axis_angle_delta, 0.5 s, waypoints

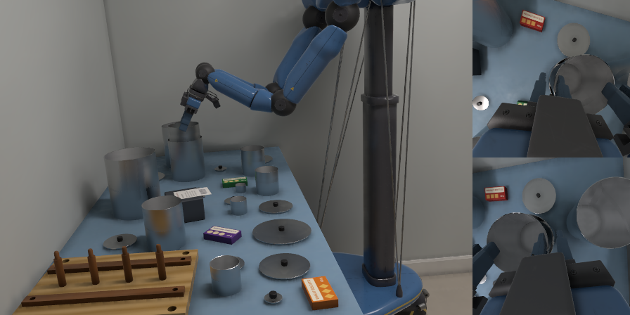R 675 -98 225, 47 1 -88, 5 -100 1, 23. L 668 40 227, 47 2 -88, 3 -100 -1, 23. Base. Camera 501 1814 574, -2 -96 -27, -100 4 -8

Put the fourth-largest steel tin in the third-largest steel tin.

right position: 0.1 -1.3 -3.4; rotation: -0.94 0.10 -0.34 1.5; gripper: 1.7
left position: 0.0 1.2 -3.5; rotation: 0.96 0.09 0.27 1.9; gripper: 1.7
base: 0.0 0.0 0.0
